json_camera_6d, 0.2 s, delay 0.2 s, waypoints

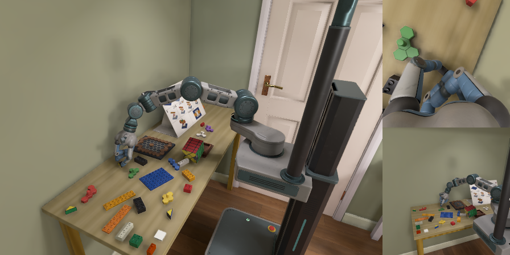R -349 163 1105, -32 93 18, -70 -36 62, 34, tips 0 -26 158, -23 0 97, 0 26 157, 14 0 131. Base. Camera 701, 4 -88 -47
{"arm": {"position": [-0.349, 0.163, 1.105], "rotation": [-0.637, -0.072, -0.768, -0.703, -0.356, 0.616], "gripper": 0.034, "thumb": [0.000, -0.026, 0.158], "index": [-0.023, 0.000, 0.097], "middle": [0.000, 0.026, 0.157], "ring": [0.014, 0.000, 0.131]}, "base": [0.000, 0.000, 0.000]}

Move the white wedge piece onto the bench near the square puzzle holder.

{"arm": {"position": [-0.349, 0.160, 1.103], "rotation": [-0.896, -0.227, -0.380, -0.244, -0.463, 0.852], "gripper": 0.035, "thumb": [0.000, -0.027, 0.158], "index": [-0.023, 0.000, 0.098], "middle": [0.000, 0.027, 0.157], "ring": [0.017, 0.000, 0.129]}, "base": [0.000, 0.000, 0.000]}
